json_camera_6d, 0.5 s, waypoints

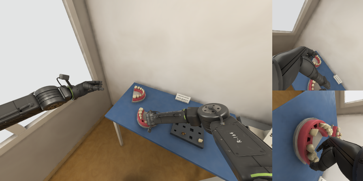R 143 219 751, 65 38 66, -60 -26 75, 25, tips 12 13 104, 12 65 105, 6 36 59, -9 35 51, -18 33 47. L -180 -25 489, 91 -2 41, 39 37 -84, 81, tips 13 10 103, 18 -89 104, 3 -89 105, -11 -90 102, -24 -88 86. Base. Camera 739, 0 -74 -67
{"right": {"position": [0.143, 0.219, 0.751], "rotation": [-0.457, 0.888, -0.057, -0.605, -0.263, 0.752], "gripper": 0.025, "thumb": [0.012, 0.013, 0.104], "index": [0.012, 0.065, 0.105], "middle": [0.006, 0.036, 0.059], "ring": [-0.009, 0.035, 0.051], "little": [-0.018, 0.033, 0.047]}, "left": {"position": [-0.180, -0.025, 0.489], "rotation": [0.134, -0.928, -0.347, 0.388, 0.371, -0.843], "gripper": 0.081, "thumb": [0.013, 0.010, 0.103], "index": [0.018, -0.089, 0.104], "middle": [0.003, -0.089, 0.105], "ring": [-0.011, -0.090, 0.102], "little": [-0.024, -0.088, 0.086]}, "base": [0.000, 0.000, 0.000]}

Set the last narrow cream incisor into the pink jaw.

{"right": {"position": [0.199, 0.196, 0.727], "rotation": [-0.598, 0.801, 0.030, -0.462, -0.375, 0.804], "gripper": 0.024, "thumb": [0.013, 0.014, 0.104], "index": [0.012, 0.065, 0.105], "middle": [0.005, 0.037, 0.062], "ring": [-0.009, 0.033, 0.055], "little": [-0.018, 0.033, 0.049]}, "left": {"position": [-0.180, -0.025, 0.489], "rotation": [0.134, -0.928, -0.347, 0.389, 0.371, -0.843], "gripper": 0.081, "thumb": [0.013, 0.010, 0.103], "index": [0.018, -0.089, 0.104], "middle": [0.003, -0.089, 0.105], "ring": [-0.011, -0.090, 0.102], "little": [-0.024, -0.088, 0.086]}, "base": [0.000, 0.000, 0.000]}
